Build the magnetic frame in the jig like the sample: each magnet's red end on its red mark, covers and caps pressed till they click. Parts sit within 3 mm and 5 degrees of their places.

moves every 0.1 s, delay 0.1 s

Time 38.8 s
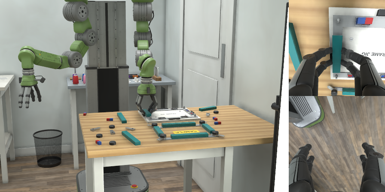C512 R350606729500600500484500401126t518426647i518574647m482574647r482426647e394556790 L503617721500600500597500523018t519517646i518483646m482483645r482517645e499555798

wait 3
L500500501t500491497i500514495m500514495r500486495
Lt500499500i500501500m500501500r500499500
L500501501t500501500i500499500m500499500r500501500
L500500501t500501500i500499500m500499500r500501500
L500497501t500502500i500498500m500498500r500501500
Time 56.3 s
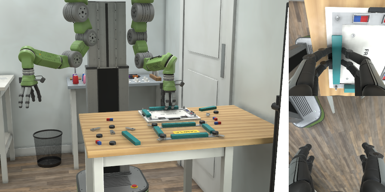C512 R350606729500600500484500401126t518426647i518574647m482574647r482426647e394555790 L533617750500600500523500403018t519516646i518482646m482483646r482517646e499561819

hold
L500501501t500493498i500510497m500508497r500492497
Lt500499500i500501500m500500501r500499500
Lt500501500i500499500m500499500r500501500
Lt500502500i500498500m500498500r500501500
L500498502500501500500i500498500m500498500r500502500
L500493501t500502500i500497500m500497501r500502500
L500487500t500509500i500492500m500491501r500509500
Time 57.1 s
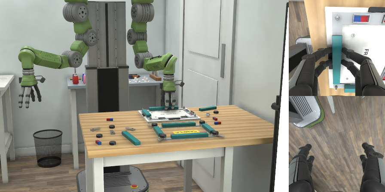C512 R350606729500600500484500401126t518426647i518574647m482574647r482426647e394555790 L533617750500600500522500402023t519519647i518480647m482481646r482519646e499561819

L498484499500498500500t500514500i500487500m500486501r500514500
L490483495499495500500t500515500i500487500m500485500r500514500
L481485489499491500500m500490500r500510500
L468490481499484500500i500495500
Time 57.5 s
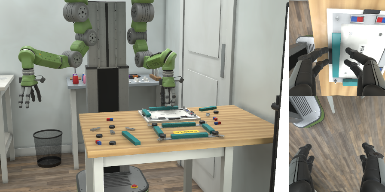C512 R350606729500600500484500401126t518426647i518574647m482574647r482426647e394555790 L531611749500600500525500403047t519532647i518469647m482469647r482531647e499559818

L458495474498479501500
L452498470497476501500
L450499469497475501500
L449499469497475502500
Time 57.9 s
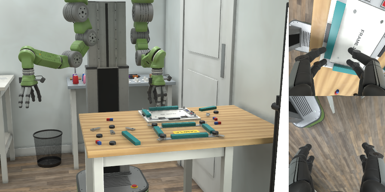C512 R350606729500600500484500401126t518426647i518574647m482574647r482426647e394555790 L515608738501600497552497414056t519536647i518465647m482464647r482536646e499556815

L449499469497475502500
L449499469497475502500
L449499468497475503500
L449500468497475503500
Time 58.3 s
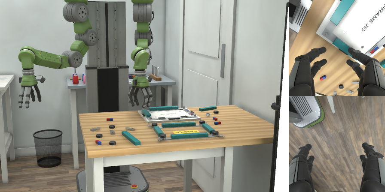C512 R350606729500600500484500401126t518426647i518574647m482574647r482426647e394555790 L493608724501600494579496439056t519536647i518464647m482464647r482536646e496553805

L449500468497475503500
L449501469497475503500
L452503470497476503500
L459508475497479503500
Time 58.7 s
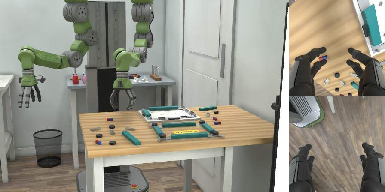C512 R350606729500600500484500401126t518426647i518574647m482574647r482426647e394555790 L470609711501600491596497472056t519536647i518464647m482464647r482536646e489549791

L469512481497484503500
L482515489498491502500
L493515495499496501500
L500512499499499501500
